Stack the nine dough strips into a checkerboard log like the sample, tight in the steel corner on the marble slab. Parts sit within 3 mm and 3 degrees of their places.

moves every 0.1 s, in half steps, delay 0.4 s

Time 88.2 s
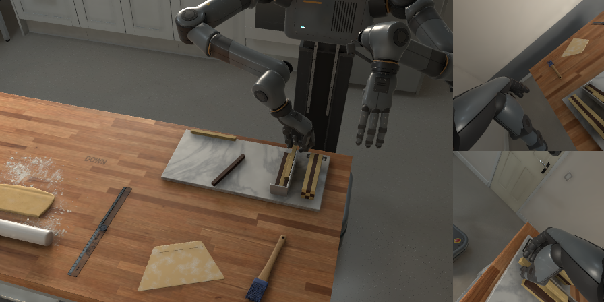C543 R549751520493600494597505478019t517529623i525564624m506564624r487540566e470691593 L585702485500600500525500597096t517513622i529394623m506393625r482393621e663699542

R510498529506468474500
R515498515507474480500
R516500503505480486500
R512500497503488492500
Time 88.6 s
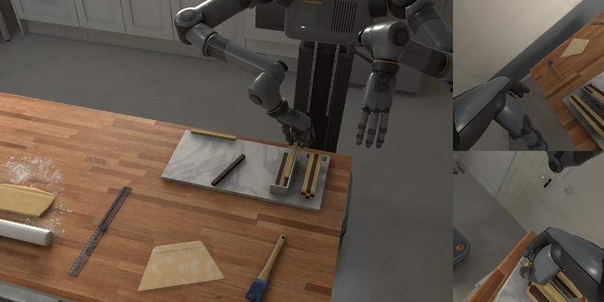C543 R550751527508600496600491496019t517529623i525564624m506564624r487540566e469694596 L585702485500600500525500597096t517513622i529394623m506393625r482393621e663699542

R505498492
R497498486
R492500476
R490500467e515496479
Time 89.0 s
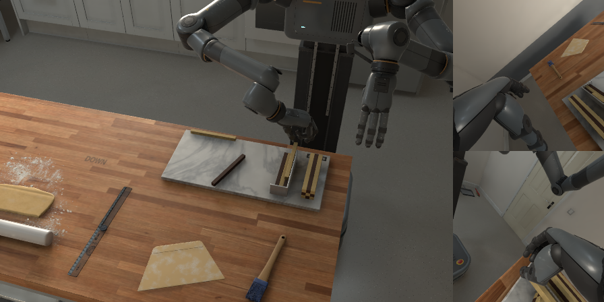C543 R553750528520598502597480510019t517529623i525564624m506564624r487540566e471698595 L585702484500600500525500597096t517513622i529394623m506393625r482393621e663699542

R490500463e517496477
R490500467e515496479
R492500474
R495500484
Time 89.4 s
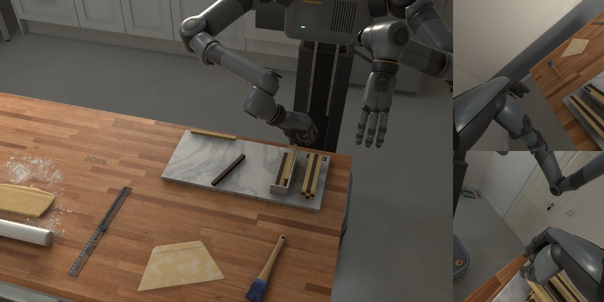C543 R552750523521598502597479510018t517529623i525564624m506564624r487540566e474698591 L585702485500600500525500597096t517513622i529394623m506393625r482393621e663699542

R501500492
R506500496t500499500
hold
hold
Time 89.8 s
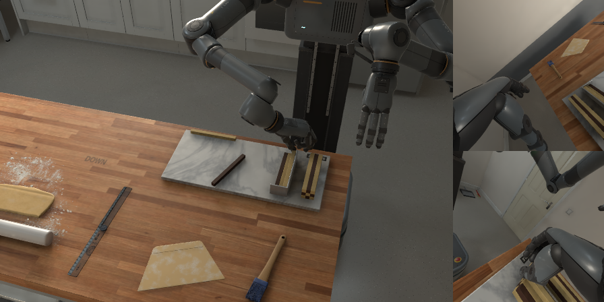C543 R550750518521598502597479510018t517530623i525564624m506564624r487540566e476697588 L585702484500600500525500597096t517513622i529394623m506393625r482393621e663699542

hold
R503492508500500502500
R503484516501500508500
R499468514498504526500
R486458505497512542500
